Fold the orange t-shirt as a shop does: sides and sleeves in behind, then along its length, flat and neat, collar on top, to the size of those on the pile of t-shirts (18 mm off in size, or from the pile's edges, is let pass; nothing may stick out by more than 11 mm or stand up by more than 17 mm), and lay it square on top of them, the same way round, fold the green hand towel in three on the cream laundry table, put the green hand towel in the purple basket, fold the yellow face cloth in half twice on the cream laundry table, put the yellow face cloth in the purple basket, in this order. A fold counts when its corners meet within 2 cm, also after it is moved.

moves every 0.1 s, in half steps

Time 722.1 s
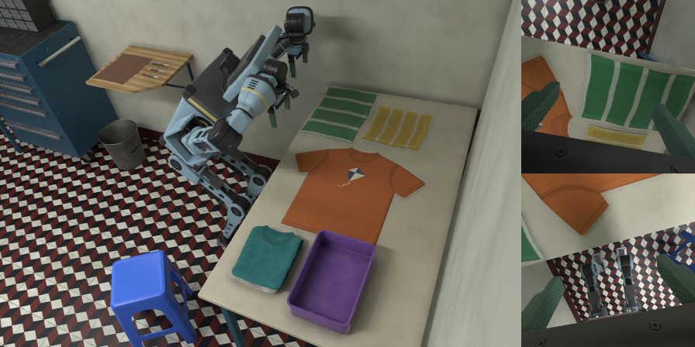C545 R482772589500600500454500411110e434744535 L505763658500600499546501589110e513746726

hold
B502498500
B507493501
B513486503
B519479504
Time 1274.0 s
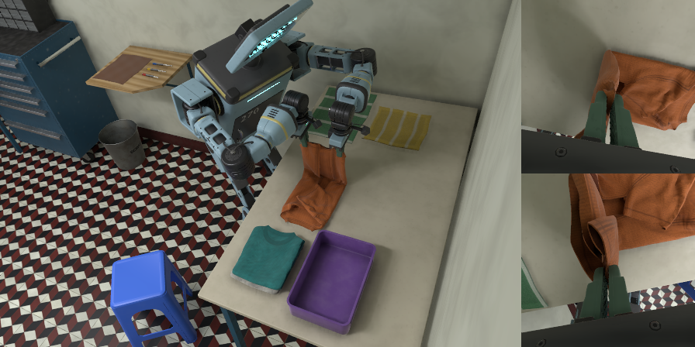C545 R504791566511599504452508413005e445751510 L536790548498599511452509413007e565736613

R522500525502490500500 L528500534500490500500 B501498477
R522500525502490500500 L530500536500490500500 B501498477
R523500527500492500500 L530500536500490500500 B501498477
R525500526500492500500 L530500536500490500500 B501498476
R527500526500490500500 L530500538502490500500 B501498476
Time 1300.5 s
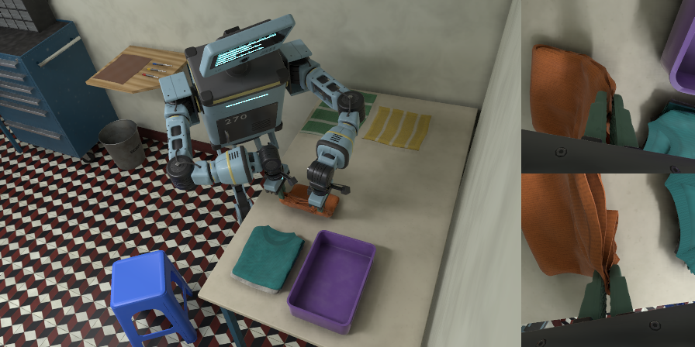C545 R478813522511599506454511412007e394762513 L513813502499599513453511412006e547749563

R503468506498500502500 L501466506
R503468506496500501500 L503468506498500500500
R501468506 L503466506498500500500
R503466508498500502500 L505466507498500502500
R506466509496500503500 L506468509498500502500
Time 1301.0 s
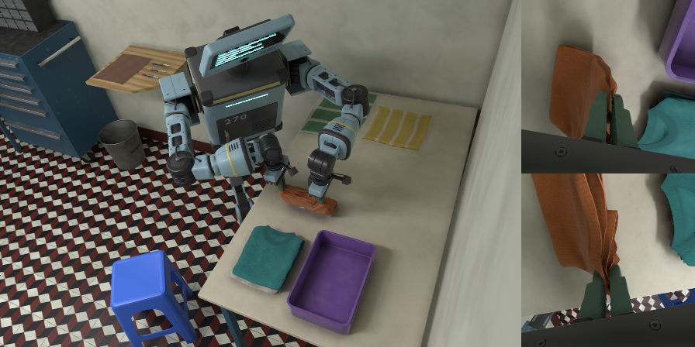C545 R479804524510599504454508412007e396756513 L514804504497599510453508412006e550744566

R506468509 L508468509496500501500
R506468509498500502500 L506468509496500501500
R504468510498500502500 L506468509
R504466510496500501500 L503466508498500502500
R503466508496500501500 L503466508
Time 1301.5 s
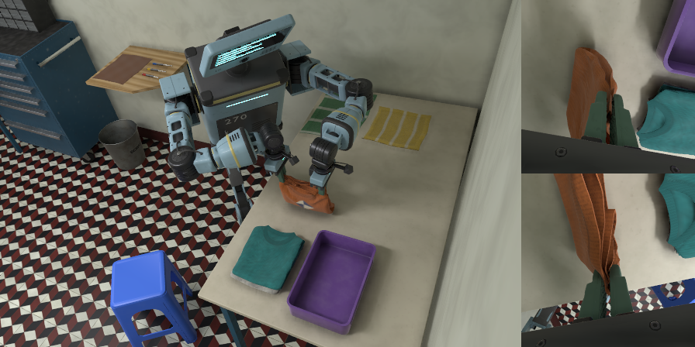C545 R480795527509600501453505412007e399751513 L515795506496600508453505412006e554740569

R503468506 L503468506498500502500
R502468502498500502500 L502468502496500501500
R498466500498500502500 L500466500496500501500
R496464501496500503500 L496466503
R494464501 L494464503498500502500
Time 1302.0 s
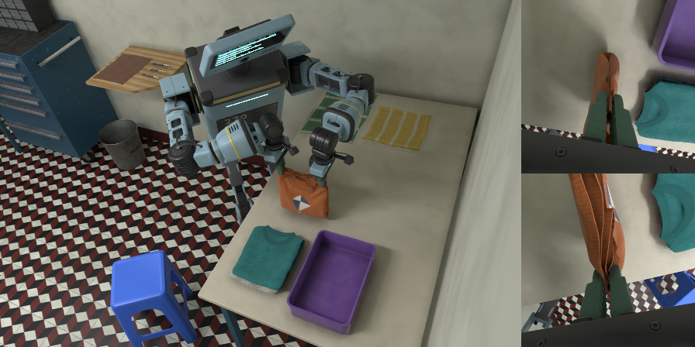C545 R480786527507600499453502412007e401745513 L515786507495600505453502412006e556736571

R492466501498500500500 L494464503
R492466499498500500500 L496468503498500500500
R492468499498500502500 L494468503496500501500
R491470497498498502500 L492470501498498500500
R489472496e488474500 L490472500500496500500
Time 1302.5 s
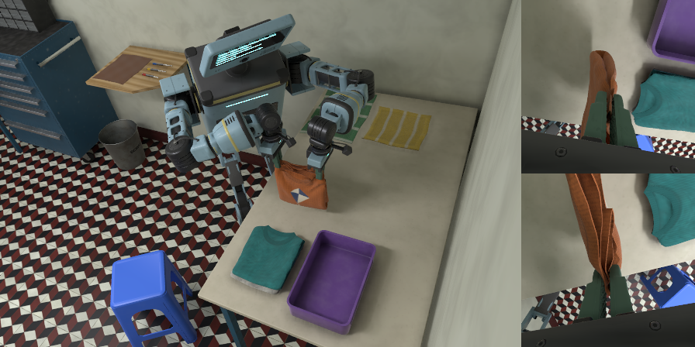C545 R478777527506600497454500411007e401740513 L513777508494600503454500411006e556732571

R487474492500496500500e482462501 L487474496500494500500
R484474488500494500500e482468501 L487474492500494500500
R482474487500494500500e480482499 L482474491500496500500
R479476483500496500500e480486499 L480478489500496500500
R479478481500496500500 L479478485500496500500
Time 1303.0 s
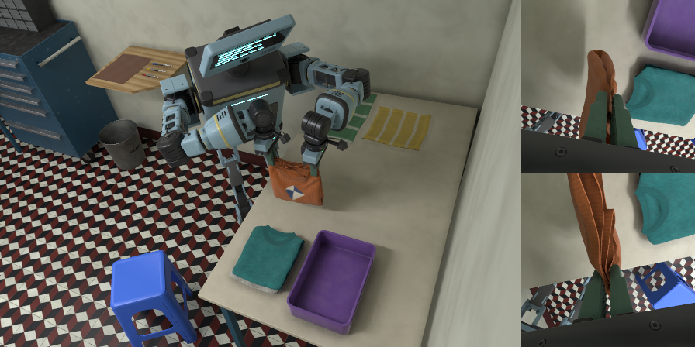C545 R473770523506600497458500409007e395733513 L509770505494600503458500409006e551728569

R479482483500496500500 L481480485500496500500
R483488485500496500500 L484488488500496500500
R488490490 L490492491
R493494495 L495496497500498500500
hold
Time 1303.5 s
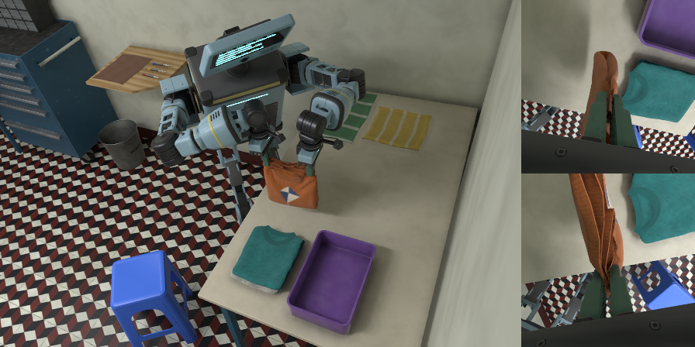C545 R470767520506600498460500408007e391732513 L506767503494600503461500408006e547726566

L500500500
hold
hold
hold
L500500500
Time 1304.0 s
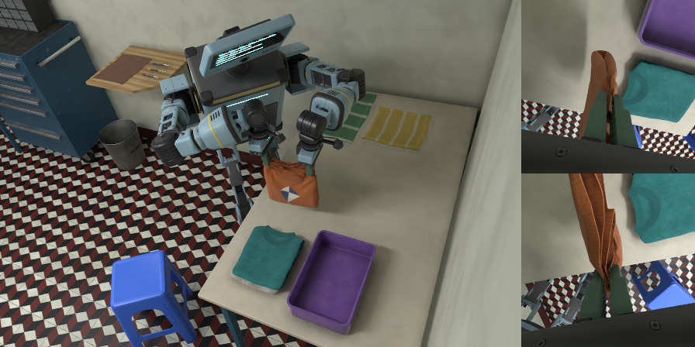C545 R470767520506600498460500408007e391732513 L506767503494600503461500408006e547726566

hold
hold
hold
hold
hold
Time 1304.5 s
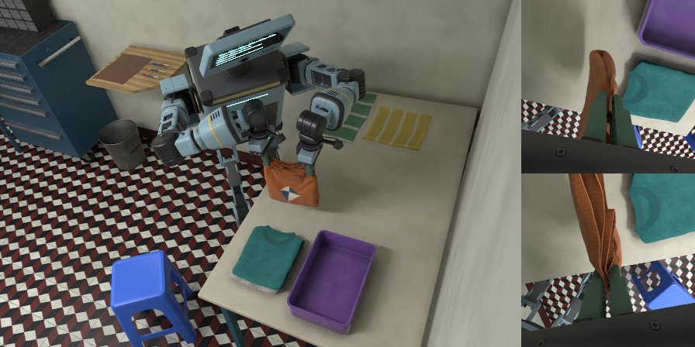C545 R470767520506600498460500408007e391732513 L506767503494600503461500408006e547726566

hold
B502498500
B506493500
B511488500
B517482500
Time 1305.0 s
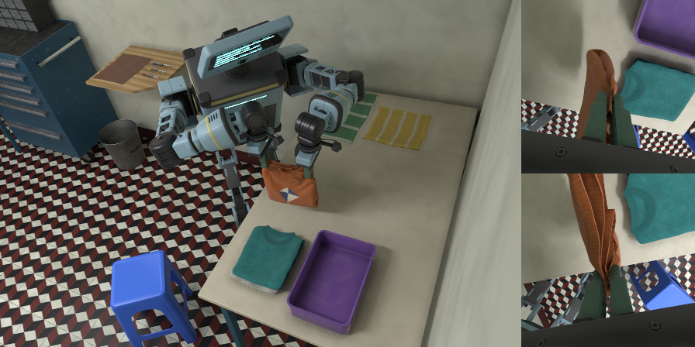C545 R468767516506600497460500408007e390732510 L503767499494600503461500408006e545726563

B522477500
B525473500
B528470500
R498500498 B531468501
B533465501
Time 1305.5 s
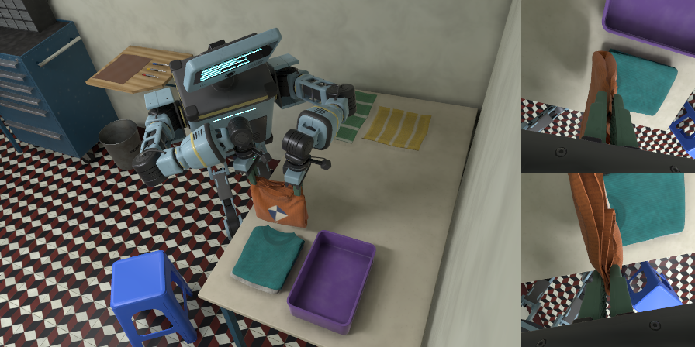C545 R457767496506600497460500408007e380732492 L493767479494600503461500408006e535726545

B533464500
B533464500
B532466500
B531467500
B529470500
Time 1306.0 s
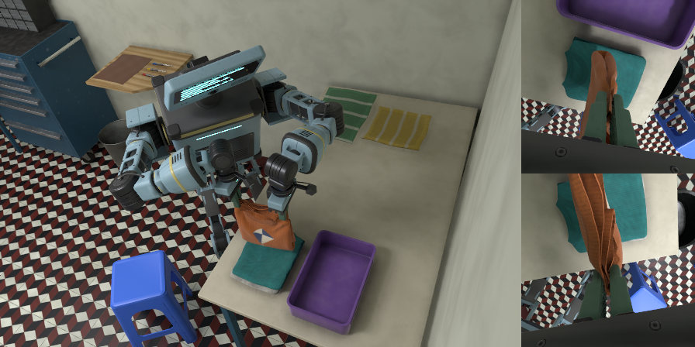C545 R445767473506600498460500408007e367732468 L481767456494600503461500408006e523726522

B525473500
B522477500
B518481501
B513486501
B507492500
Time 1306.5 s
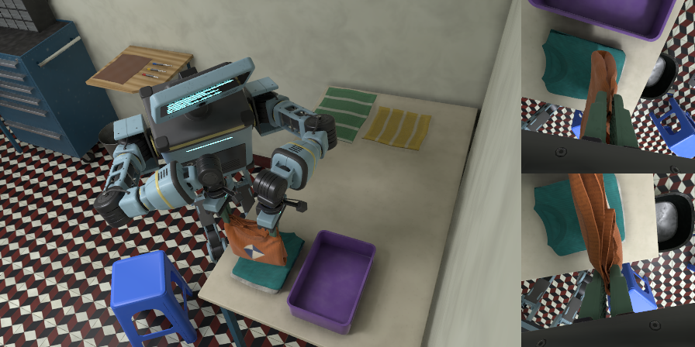C545 R438767461506600498460500408007e360732454 L474767444494600503461500408006e515726508

hold
hold
hold
hold
hold
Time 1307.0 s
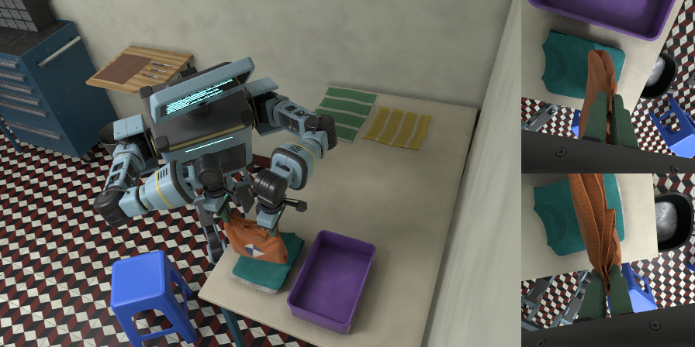C545 R438767460506600498460500408007e359732453 L474767443494600503461500408006e515726507

hold
hold
hold
hold
hold
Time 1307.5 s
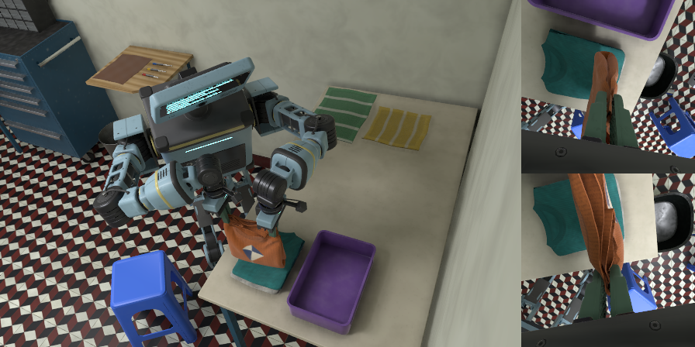C545 R438767460506600498460500408007e359732453 L474767443494600503461500408006e515726507

R497502496 L497502496
R497502492 L497502492
R494504489 L494504489
R494506487 L493506485
R493508483 L491508483
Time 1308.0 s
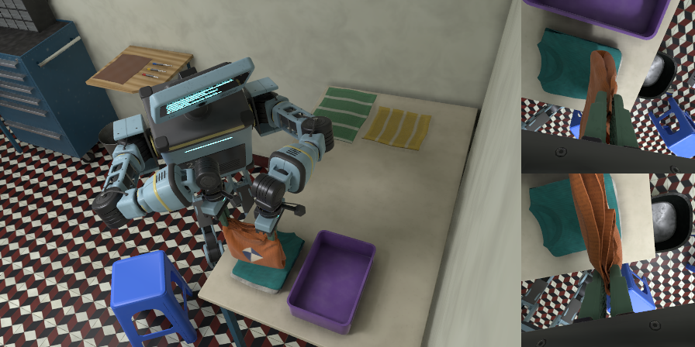C545 R436768458506600498460500408007e358733453 L472768441494600503461500408006e512727505

R491508481 L491508481
R489508482 L491508481
R491508481 L491508481
R491508481 L491508479
R491508481 L491508479
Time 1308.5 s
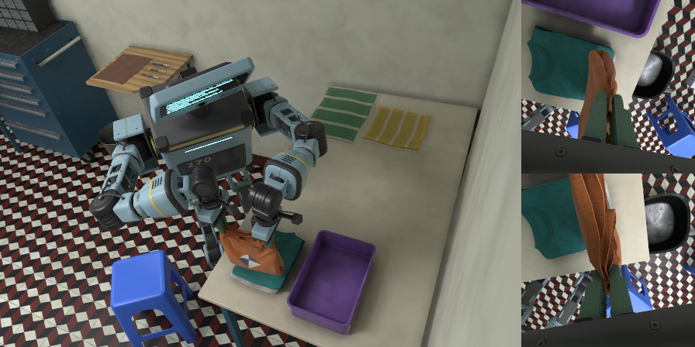C545 R434771452506600498460500408007e355735453 L470771435494600503461500408006e507728502

R491506481 L491508481
R491506481 L491508481498502500500
R491508481 L491508481
R493508485 L491506483
R494504489 L494504487
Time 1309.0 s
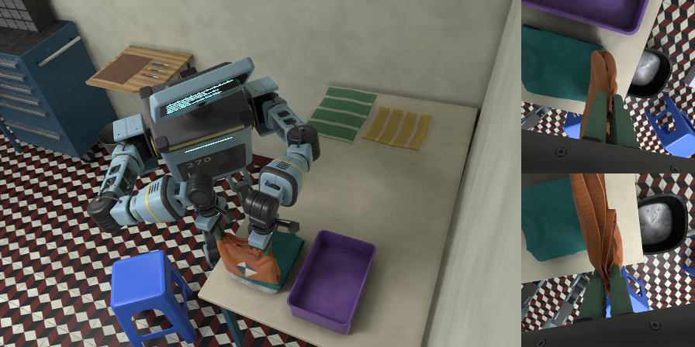C545 R432773448506600498460500408007e353736452 L468772430494600502460500408006e501729499

R497502492 L497502492
R497502496 L497502496
hold
hold
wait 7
R499504494498502500500 L499504494
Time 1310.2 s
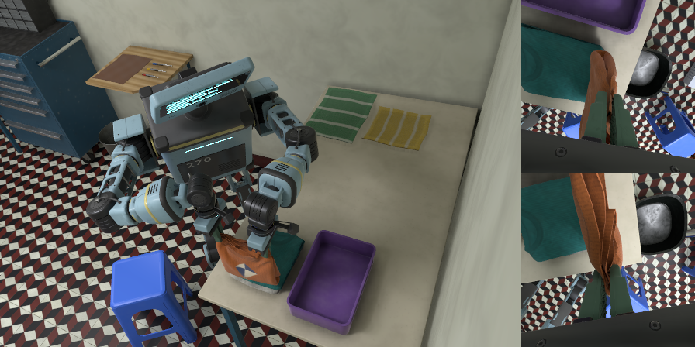C545 R431773447506600497460500408007e352736452 L467773429494600502460500408006e499730499

R496508488 L496510488498500502500
R493514485496500501500 L494516487
R493518485 L493518485496500503500
R494522489494500503500 L494522487494500503500
R497524492494500503500 L495524493494498501500
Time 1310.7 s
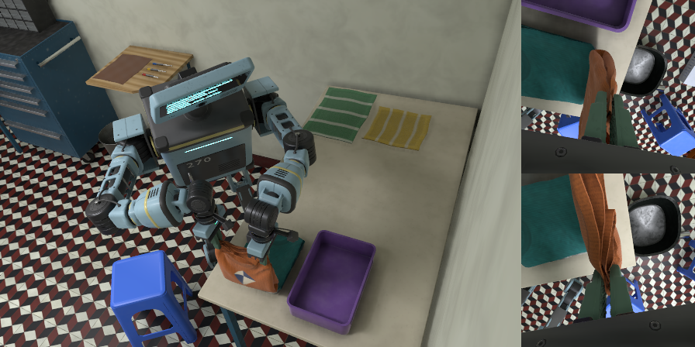C545 R430778443505600493460496409007e351738452 L466778426492600499460496409006e498732497

R500526500494500503500 L500526502494498501500
R503526508494500503500 L505524507494500503500
R509522515494500503500 L509522515494500503500
R509518521494500503500 L509518519494500503500
R510514523 L511514520494500503500
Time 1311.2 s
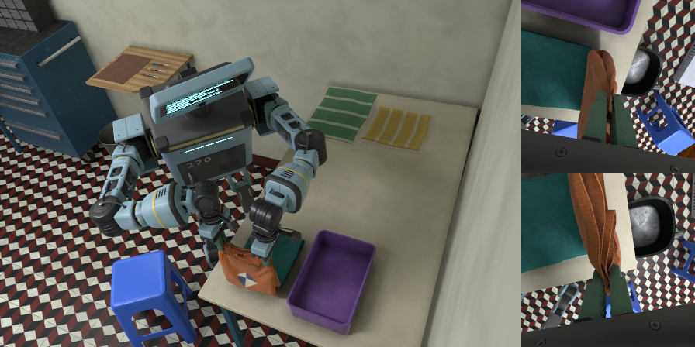C545 R431784447502599488460490409007e353740452 L467784429490599494460490409006e506736500

R510510523496500501500 L512510522
R510508523494500503500 L510508525496500503500
R512508524494500503500 L510508527494500503500
R512508526496500503500 L512508526
R510508527496500503500 L512508526496500501500
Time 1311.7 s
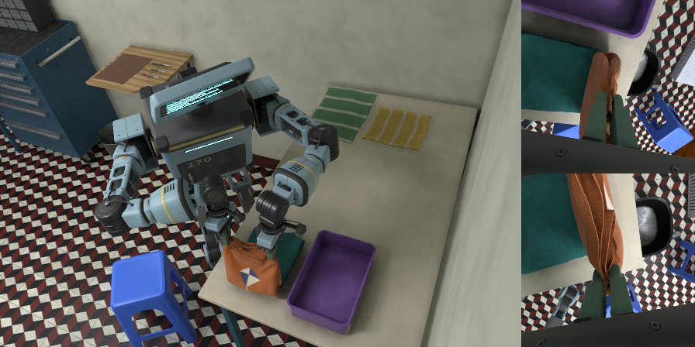C545 R434786453500599485460486409007e357741452 L470786436488599490460486409006e516737506

R510508527496500501500 L512508524496500503500
R512510524496500501500 L512510524496500503500
R512512522496500503500 L512510524496500503500
R510512523496500503500 L512512522496500501500
R510512523496500503500 L512512522496500501500
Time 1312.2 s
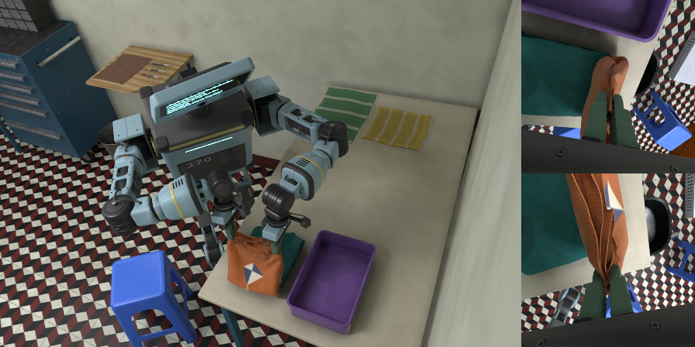C545 R437789460499598481460482410007e362741452 L473789443487598486460482410006e525739512

R510514523496500503500 L510514523496500503500
R510516523496500501500 L510514523496498503500
R510516523496500501500 L510516523496500503500
R510514523496500503500 L510516523496500503500
R510514523496500503500 L512516522496500501500
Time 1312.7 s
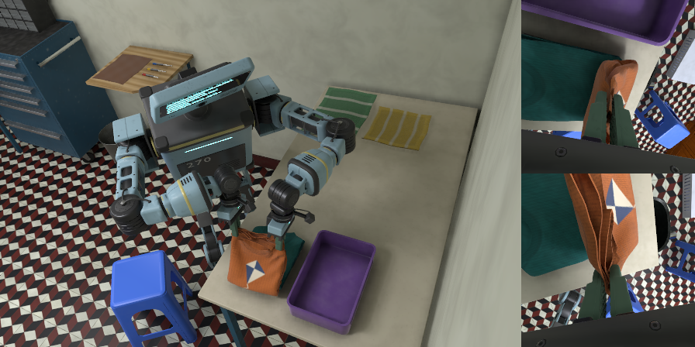C545 R440793466497597477461478411007e367742453 L476793449485597483461478411006e531741518

R510516523496498501500 L509514521496500501500
R509516521494500501500 L509516521496500503500
R509516521494500503500 L509516521496500503500
R509516521496500503500 L509516521494500503500
R509516521496500503500 L511516520
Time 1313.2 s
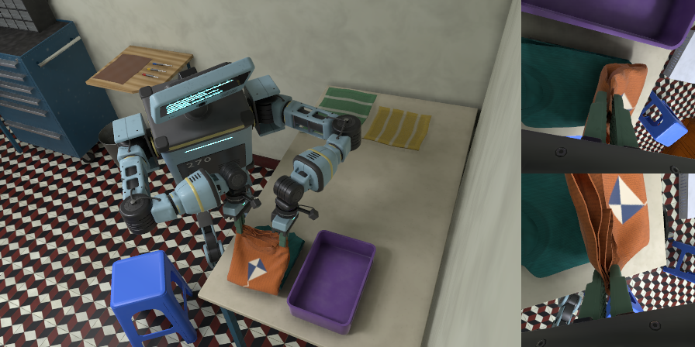C545 R442798472496596473461474412007e373744455 L479798455483596479461474412006e537744524

R509518519494500503500 L509518521496500503500
R509518519494500503500e526498508 L509518519494500503500
R509518521496500501500e524486508 L509518519494500501500
R509518521496500501500e528476512 L509518519494500501500
R507518519494500503500e526486510 L509518519494500503500
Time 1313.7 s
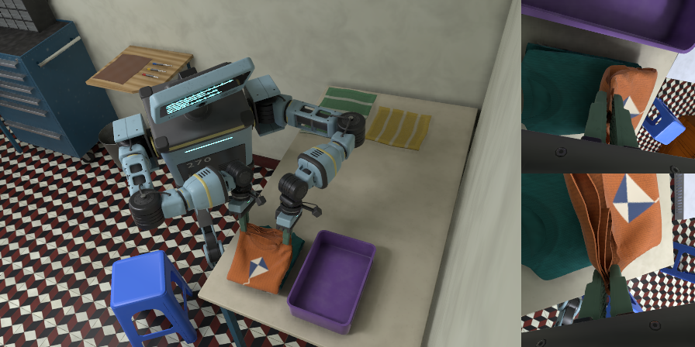C545 R445803478494595469462469413007e380742457 L481803460481595474462469413006e542747531

R509516517 L509518519e514504524
R507516515496500503500 L507516517496500503500e511502520
R506512511 L504512512
R503508508498500500500 L503510508498500500500
R503504504 L503504504
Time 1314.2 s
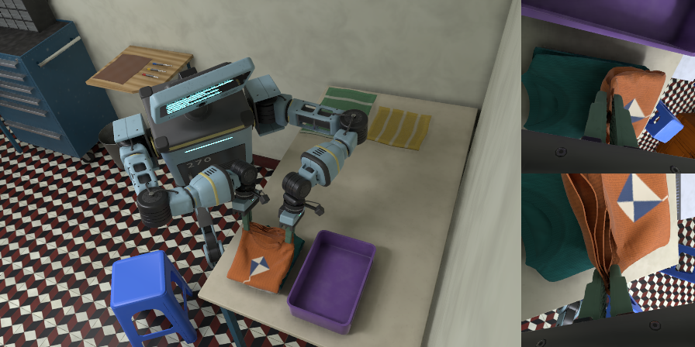C545 R446806481493594466462466414007e385743459 L482806464480594472462466414006e544749536

R500502502
hold
hold
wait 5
R501502504498500500500 L502502502498500500500
R503504508 L503504506
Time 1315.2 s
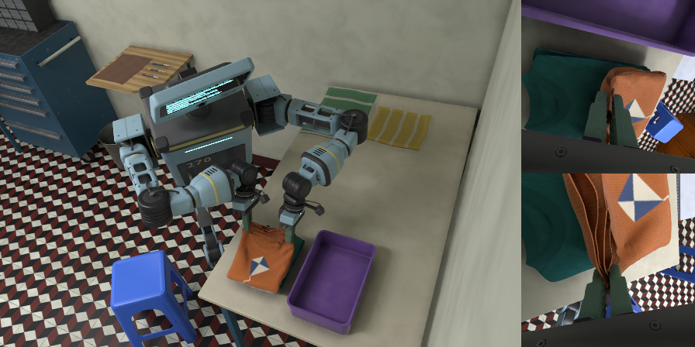C545 R447807482493594466462466414007e386743459 L483807464480594471462466414006e545749536

R506508509496500503500 L506508509496498503500
R506510511496500503500 L506510513494498503500
R507512515496500503500 L509512515494500503500
R507514515494500503500 L507514515
R507516515494500501500 L506514513496500503500
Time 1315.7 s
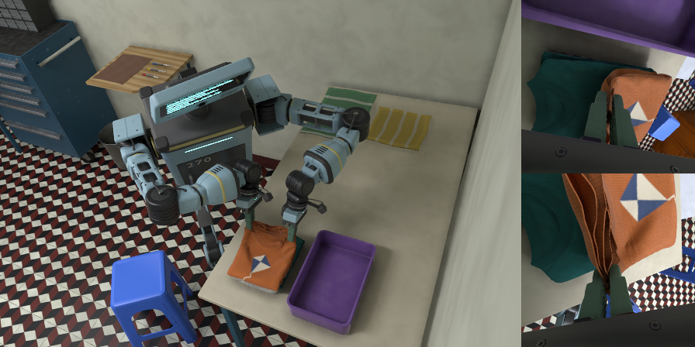C545 R448810485491592462463461415007e391744461 L484810468478592468463462415006e547751542

R507516515494500501500 L506514513494500503500
R507514515494500503500 L508516513494500503500
R508516513494500503500 L509516515494500503500
R508516511494500503500 L508516513494500501500
R506516511 L506518511494500501500
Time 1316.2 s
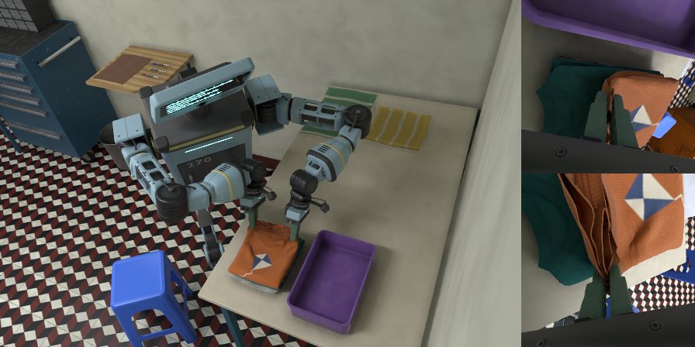C545 R450814489489590457464456418007e397746465 L486814472477590463464457417006e549753548

R506518511494500503500 L506518511494500503500
R506518511494500503500 L506518511494500503500
R506518513494500501500 L506518511494500503500
R504518510494500501500 L506518509494500503500
R503518508494500503500 L503518508494500503500
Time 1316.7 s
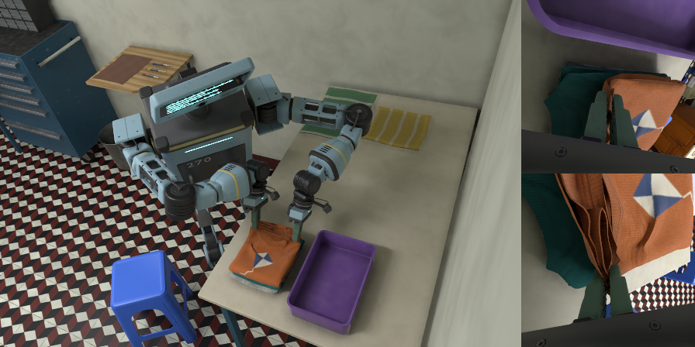C545 R451819492487588453465452420007e402749469 L487819474474588459465452420006e551756554

R503516506494500503500 L503516506494498503500
R503512506494500503500e512516510 L503514506494498503500
R503508504e505520505 L503508504
L502504502498500500500
R500502500
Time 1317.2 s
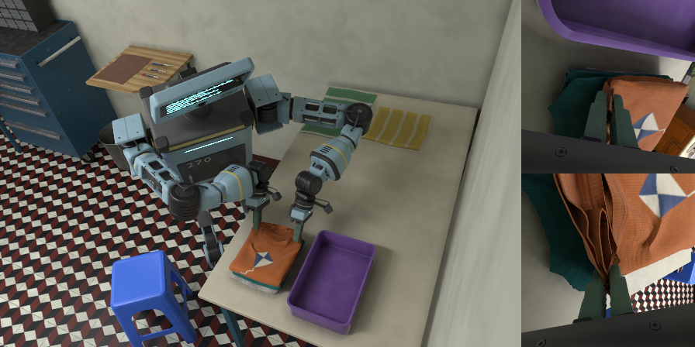C545 R452822493486586450465449421007e404752471 L488822476473586456466449421006e551758557

hold
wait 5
R500504502 L500506502
R501508504500500500506 L500510502500500500506
R503510506e503514504 L503510504
R503506506500500500507e500518502 L503506504500500500508
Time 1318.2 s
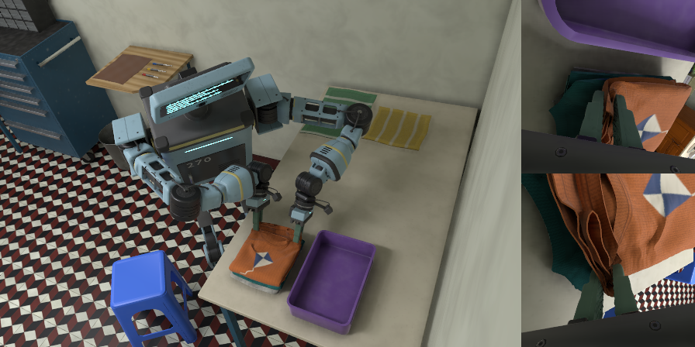C545 R452823493486586450465449421013e404754471 L488823476473586456466449421012e551758557

R503504506e501522504 L503504508
R503504508e501526504 L504504510
Re496532503
R500502502e494534501
Re492534501
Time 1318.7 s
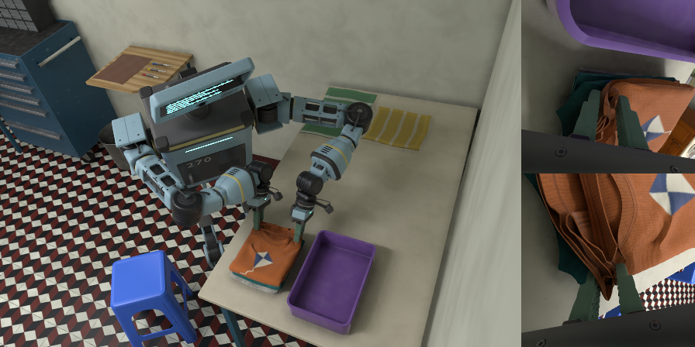C545 R453824495486586450465449421020e404761472 L489824477473586456466449421020e552759558

R501502504498500500503 L503500504500500500503
R506502511 L506500511
R507502515 L507502517
R507500515500500500497 L507502517500500500497
R506500511e505510507 L506500511
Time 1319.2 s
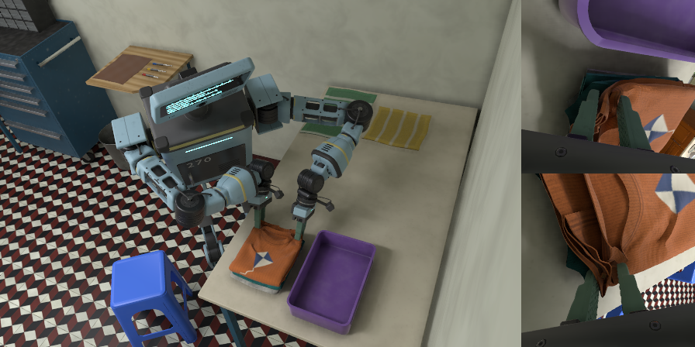C545 R454824498486585450465448422022e405764474 L490824480473586456466449421023e552758562

R503500506e501510504 L503500504500500500496
hold
L498500500500500500503
hold
L500500500
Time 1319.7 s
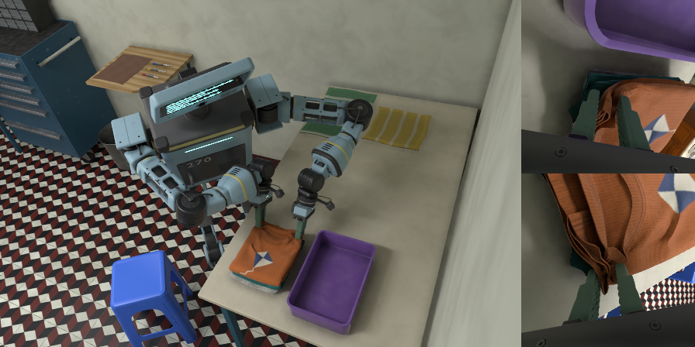C545 R454824498486585450465448422020e405766474 L490824481473586456466449421022e553758563

R500500500500500500503
hold
R500500500500500500497
hold
hold
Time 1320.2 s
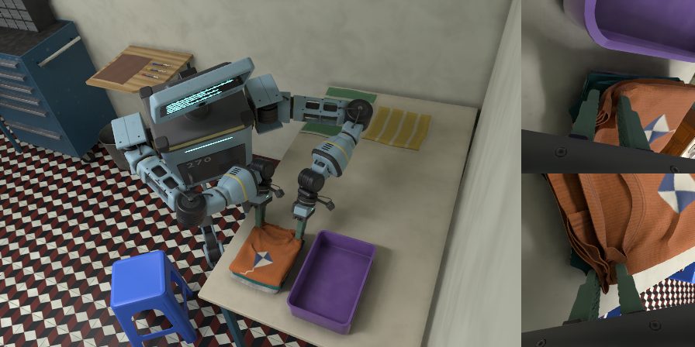C545 R454824498486585450465448422020e405766474 L490824481473586456466449421022e553758563

hold
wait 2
R501500504504500499503 L501500504502500500500
R503500506506500497500e499488496 L503500508506500497500
R506500509510500496500e501480496 L506498509510500496500
R506498513512500496500e499484496 L506498513511500494503
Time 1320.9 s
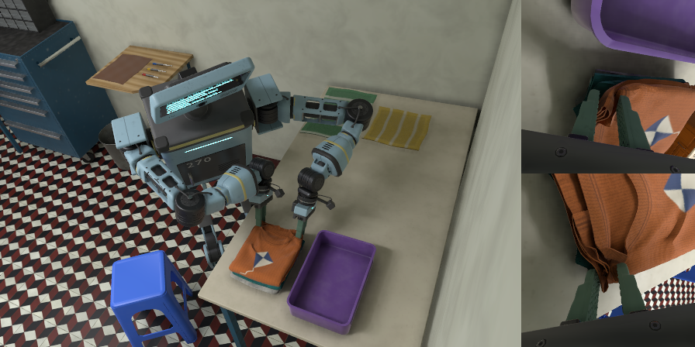C545 R455824500487588455465453419023e405763474 L491824483475588460465453419022e553757562

R507498517513500494500e497490494 L507500517513500494500
R509500521515500493503e495492495 L507500519515500493500e501488492
R509500521515500493500 L510500523515500493500e501484494
R509500521515500491500 L512500522515502493500e502490498
R509500521515500493500 L510502523515502493500e499496494
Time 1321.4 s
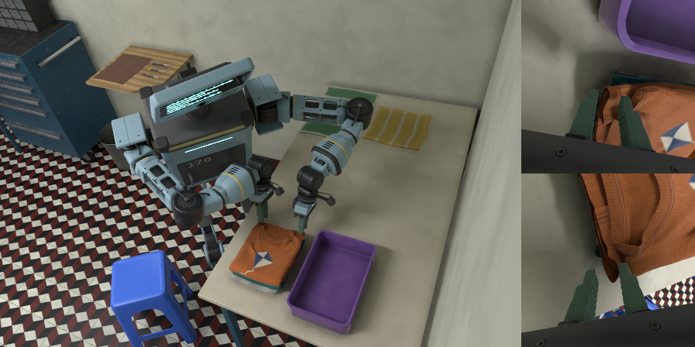C545 R458824506493594467462467414026e404763472 L494824488480594473462467414025e553755561

R509498521515500493500 L509498519515500493500
R509500519515500493500 L509498519515500493500
R507498517515500493500 L509498517515500493500
R506496513513500494500 L506496513513500494500
R504494510511500494500 L503492508511500494500
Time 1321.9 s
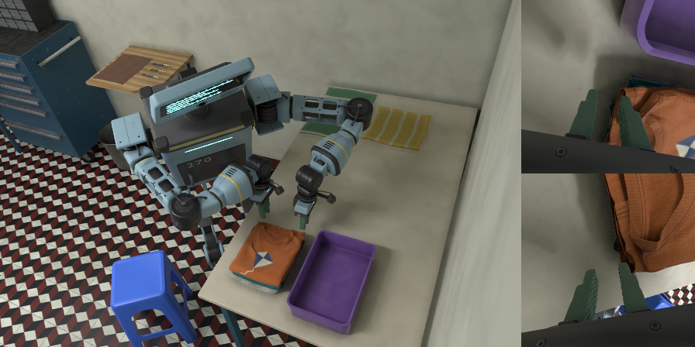C545 R460823510499598480460481410026e401765471 L496823493486598485461481410025e552753558

R501488504508500497500 L501488504509500494500
R500482502506500497500 L500482502508500497500
R502476502506500497500 L500476502506500497500
R500472502506500497500 L500472502504500497500
R500468502 L500468502504500499500
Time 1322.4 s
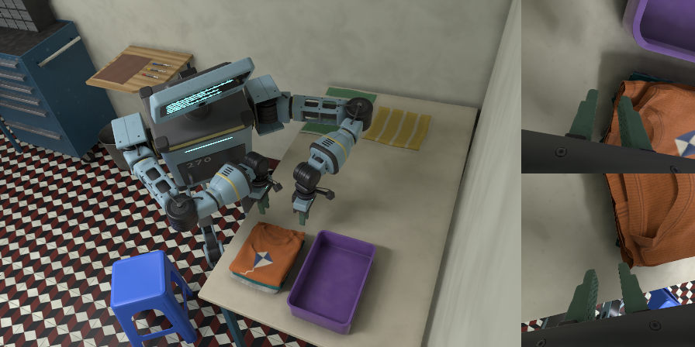C545 R460817511502599486460488409026e399764469 L496817493489599491460487409025e552751555

R500470502504500499500 L502470502504500499500
R502476502 L502476502
R500482500502500500500 L500482500502500498500
R500490500 L500490500
hold
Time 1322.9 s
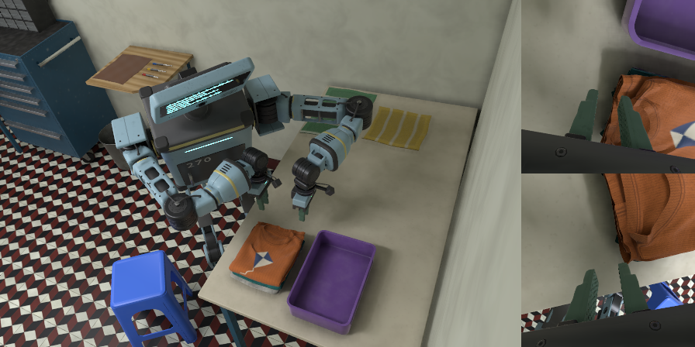C545 R460812511502599488460490409026e399762468 L496812494490599493460489409025e552749555

L500500500
hold
R500500498 L500500498500500500503
R497500494 L495500495502500502500
R496500488502500498504 L488500488502502502500
R495500481501502496500 L483502481504504499500
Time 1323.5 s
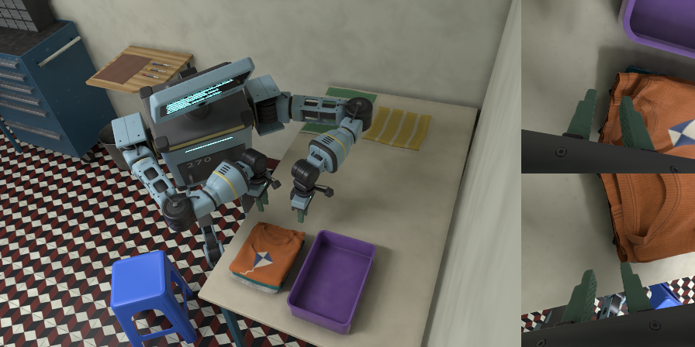C545 R459812509503599488460490409030e398762467 L494812492489599494459490409028e551749553

R492502475501504496500 L478502475504504499504
R489504471503504495500 L477504471504504501500e482496454
R489504471503504495505 L477506471506504501500
R489506469503504495500 L479506471506504501500
R489510471505502495500 L481510473506502499503
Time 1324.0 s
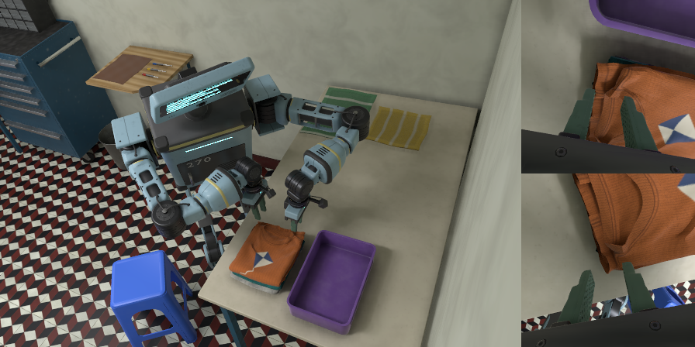C545 R457814501507599491456495410035e390763463 L489814484489599500456495410035e547749541

R490516475505502495500 L486516476506502497500
R491522479506500497500 L491520479506500497500
R493522485506500497500 L493520485504500499500
R496516490 L496516490504500499500
R497508496 L499508494
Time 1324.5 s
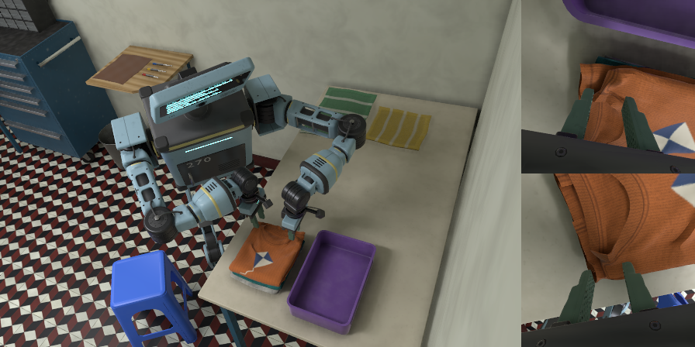C545 R455818497509599495456500410035e383766460 L486818479490599505456500410035e543751533

L500502498
hold
hold
R500512500500500500497 L500512498500500500497
R500524500500500500495 L499524496500500500495
R500526500 L502528498
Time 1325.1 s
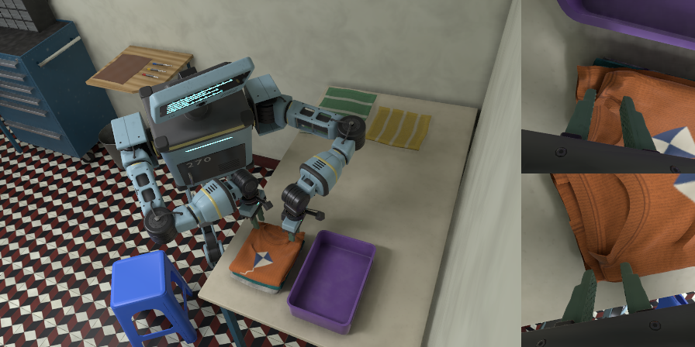C545 R455821497509599495455500410030e382768460 L486821479490599505456500410030e542753532

R502524502 L502524500
R500520502 L500520502
R500514502500500500496 L500516502500500500496
R500508502 L500508502
R503504504500500500495 L500502502500500500494
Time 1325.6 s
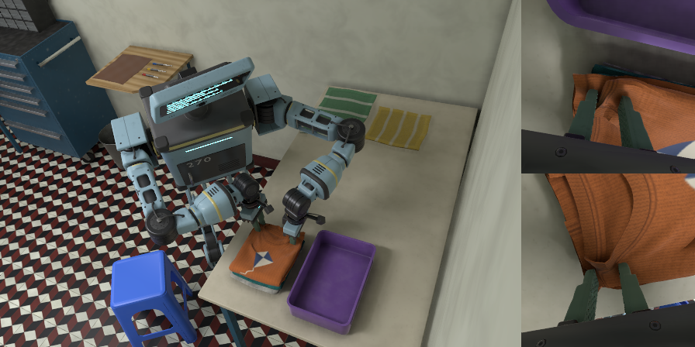C545 R455826497509599495455500410026e382770461 L487826479490599505456500410026e542755532

R503500504 L503500504
R503500506500500500495 L503500506500500500495
R503500506 L503500506
R503500506502500500496 L503500506500500500497
R501498506 L503498506
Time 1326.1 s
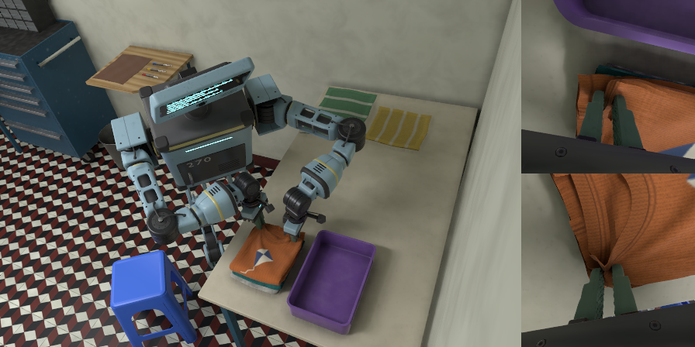C545 R456826498509599495455500410012e383770462 L487826481490599505456500410012e543755534

R501498506500500500494 L503498506500500500494
R503498506500500500494 L503498506500500500494
R503498508 L503498506500500500495
R503500506
L500500502
